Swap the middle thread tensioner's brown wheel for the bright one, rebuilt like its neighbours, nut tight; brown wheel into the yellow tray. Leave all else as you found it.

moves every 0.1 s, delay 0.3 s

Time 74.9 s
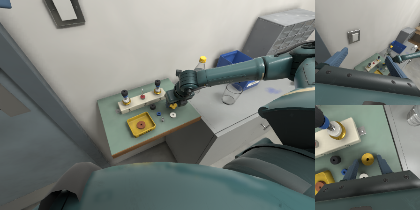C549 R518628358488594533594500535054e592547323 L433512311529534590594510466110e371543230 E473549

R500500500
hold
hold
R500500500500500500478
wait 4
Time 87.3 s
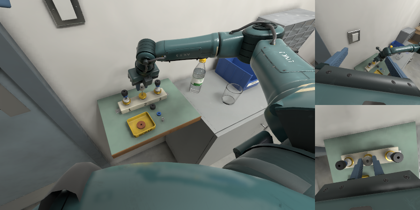C549 R481607365483594529587500550028e562542337 L433512311529534590594510466110e371543231 E473549

R500506500
R500505501
R500506501
R500505501
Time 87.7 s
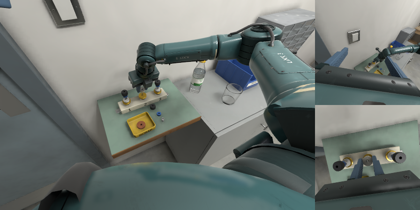C549 R481611365483594529587500550028e562543336 L433512311529534590594510466110e371544230 E473549

R500506501500500500504
R500506501
R500506501
R500506501
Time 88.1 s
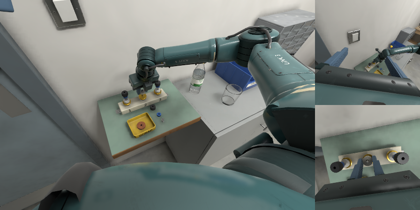C549 R481613365483594529587500550028e562544337 L433513311529534590594510466110e371544230 E473549

R500507501
R500506501
R500506501
R500504501
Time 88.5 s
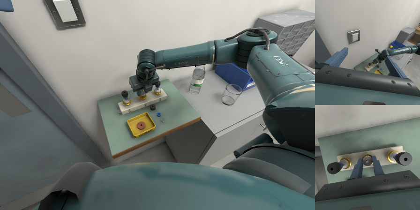C549 R481616365483594529587500550028e561546337 L433513311529534590594510466110e371544230 E473549

hold
R500501501
hold
hold
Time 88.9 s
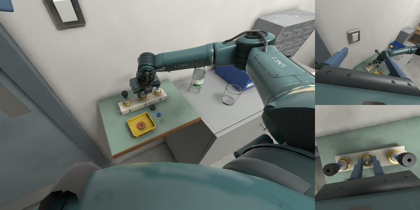C549 R481618365483594529587500550028e561547336 L433513311529534590594510466110e371544230 E473549

R500500501501501500510
R500500501501501500508
R500501499500500500500
R500500499
R502495496
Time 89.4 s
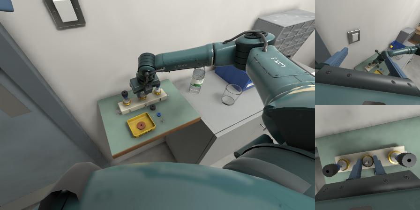C549 R481618366483594530587500549037e561547336 L433513311529534590594510466110e371544230 E473549

R506487491
R514486481
R524494469500501500500
R532503461
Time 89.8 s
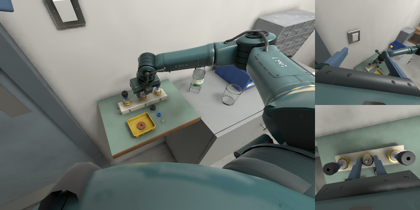C549 R481617364483594529587500550036e561546336 L433513311529534590594510466110e371544230 E473549

R535509458500502500500
R534511459e530502487
R532513461499501499500e528503487
R526514469499501499500e520505489
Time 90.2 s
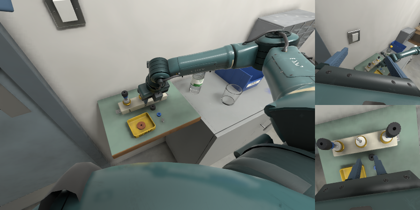C549 R492615351483594530587500549036e572545334 L433513311529534590594510466110e371544230 E473549

R516516481e511504494
R507512492e504505497
R502506498e502503499
hold
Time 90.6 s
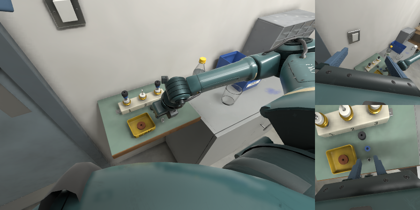C549 R505621336485594530588500547036e584547328 L433513311529534590594510466110e371544230 E473549

hold
R500500500
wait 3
R499508502500500500492
R497516504
R497517505
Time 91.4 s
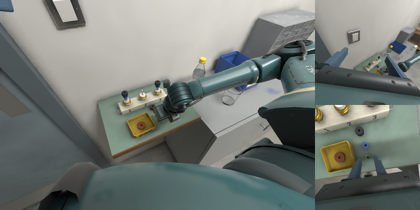C549 R506623334485594530588500547036e585548327 L433513311529534590594510466110e371544230 E473549

R498513504
R499507502
R500503500500500501500
hold
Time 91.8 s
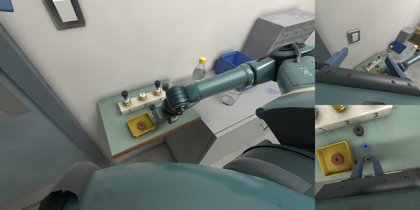C549 R505628336485594530588499547028e583551328 L433513311529534590594510466110e371544230 E473549

hold
hold
R500500501500500500480
hold
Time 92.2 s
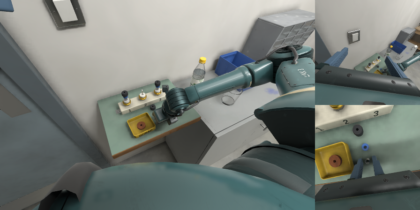C549 R505630336484594530588500547028e583552328 L433513311529534590594510466110e371544230 E473549

hold
hold
hold
hold
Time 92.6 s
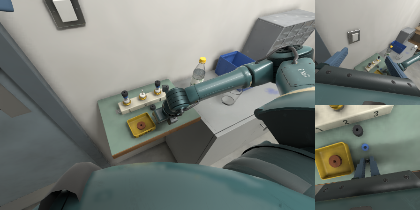C549 R505630336484594530588500547012e583552328 L433513311529534590594510466110e371544230 E473549

R498495501500500500495
R496486504
R490478511
R483473521e487487508
R477471528500499499500e482486511
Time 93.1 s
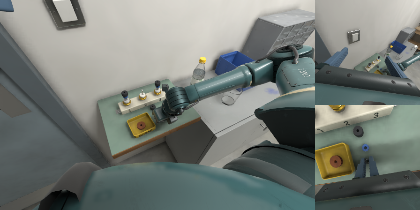C549 R504628337484594530588500547011e583551328 L433513311529534590594510466110e371544230 E473549

R473471532e478485512
R473473532500499500500
R473472532
R475475530501499500500
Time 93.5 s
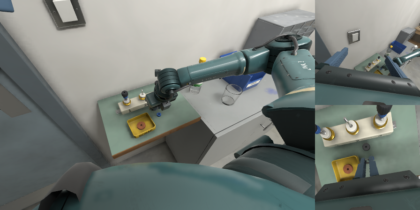C549 R496617346484594529588500548011e578546331 L433513311529534590594510466110e371544230 E473549

R476478528501498500500
R482487522
R489499513
R495505506
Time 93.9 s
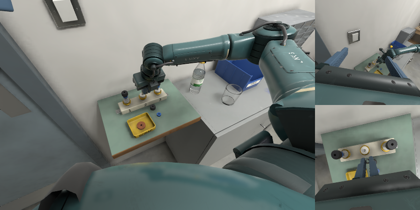C549 R485606360484594530587500549011e568542335 L433513311529534590594510466110e371544230 E473549

hold
hold
hold
hold
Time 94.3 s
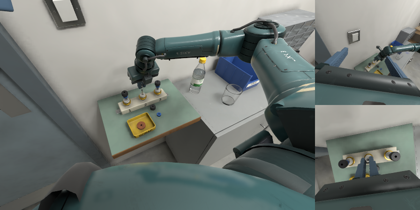C549 R481605365483594530587500550011e563541336 L433513311529534590594510466110e371544230 E473549

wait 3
R500501500
R500504500
R500505500
R500505500
R500505500
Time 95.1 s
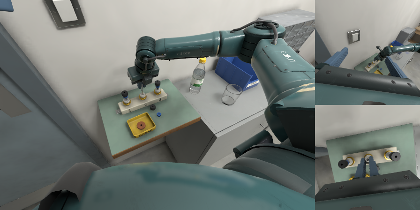C549 R481605365483594530587500550011e563541336 L433513311529534590594510466110e371544230 E473549

R500506500
R500506500
R500505500
R500505500
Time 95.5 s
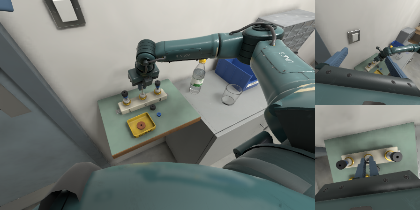C549 R481608365483594530587500550011e562542336 L433513311529534590594510466110e371544230 E473549

R499505500
R499506500
R500505500
R501505500
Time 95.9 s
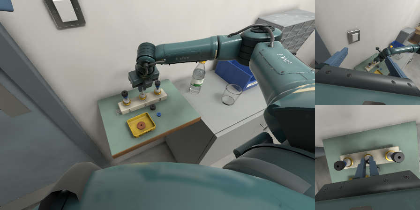C549 R481610365483594530587500550011e562543336 L433513311529534590594510466110e371544230 E473549

R501505500
R500506500
R500505500
R500505500
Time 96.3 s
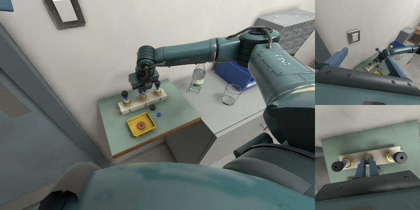C549 R481612365483594530587500550011e562544336 L433513311529534590594510466110e371544230 E473549

R500505500
R500504500
R500502500
hold
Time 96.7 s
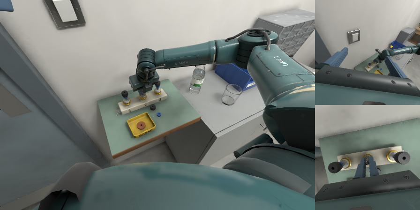C549 R481615365483594530587500550011e562546336 L433513311529534590594510466110e371544230 E473549

hold
R500500500499500500525
hold
R500500500500500500500
hold
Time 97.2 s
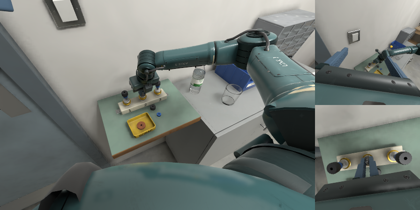C549 R481615365483594530587500550011e562546336 L433513311529534590594510466110e371544230 E473549

hold
hold
R500499499
R503495496e502494500
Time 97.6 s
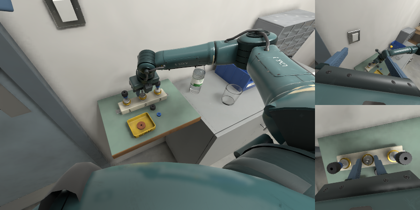C549 R481615365483594529587500550036e561546336 L433513311529534590594510466110e371544230 E473549

R508491491
R516495482500501500500
R524503474
R529509470500501500500
R531512468500502500500
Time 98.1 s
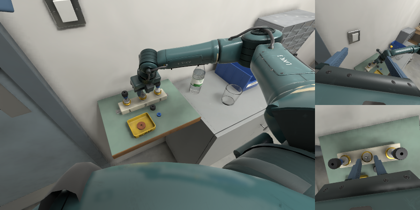C549 R483613362483594530587500549036e563544336 L433513311529534590594510466110e371544230 E473549

R529514469
R526515473500501500500e522502490
R517515483e514504493
R508513493500501500500e506504497
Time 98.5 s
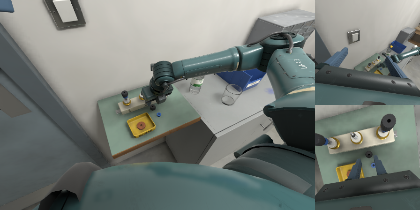C549 R495617349484594530588500547036e575546332 L433513311529534590594510466110e371544230 E473549

R503508498
R500503500500500500500
hold
hold
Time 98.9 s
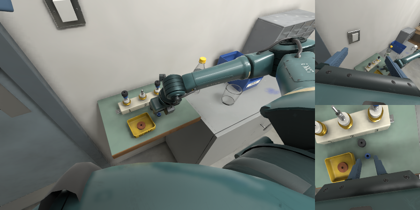C549 R502623343484594531589500546036e581547329 L433513311529534590594510466110e371544230 E473549

hold
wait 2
R498509503
R497518506
R497520506
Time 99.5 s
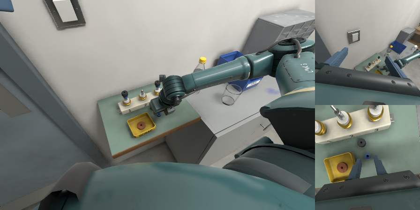C549 R502623343484594530589500546036e581548329 L433513311529534590594510466110e371544230 E473549

R497516506
R498509503
hold
hold
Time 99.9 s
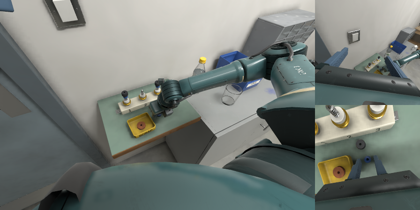C549 R501629345484594530589500546036e579550330 L433513311529534590594510466110e371544230 E473549

hold
hold
R500500500500500500478
hold
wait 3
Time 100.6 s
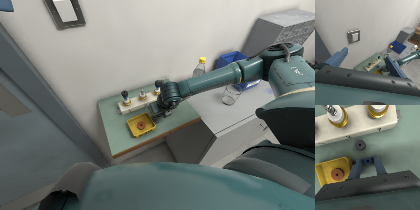C549 R500631345484594531589500546032e578551330 L433513311529534590594510466110e371544230 E473549

hold
R500494501500500500493
R499482502
R494470507500499500500
R485463514500498500504
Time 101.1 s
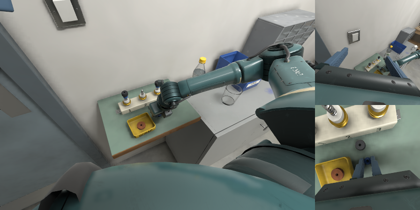C549 R500631345484594531589500546020e578551330 L433513311529534590594510466110e371544230 E473549

R476462523e484483509
R471465529500499500500e474482512
R470470530500499500500
R472475528500498500500
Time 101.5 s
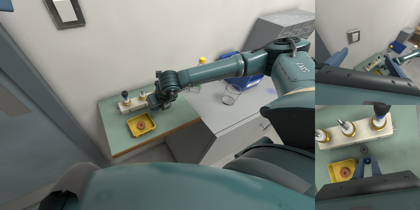C549 R497620349484594530588500548020e578547331 L433513311529534590594510466110e370544230 E473549

R477483523
R485496514
R493504507501500500500
hold
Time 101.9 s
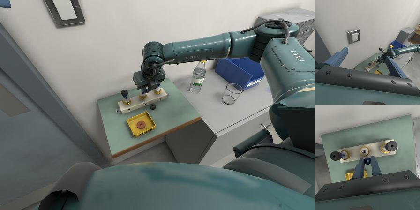C549 R485605361483594530587500549020e567540335 L433512311529534590594510466110e371543230 E473549

hold
hold
hold
hold
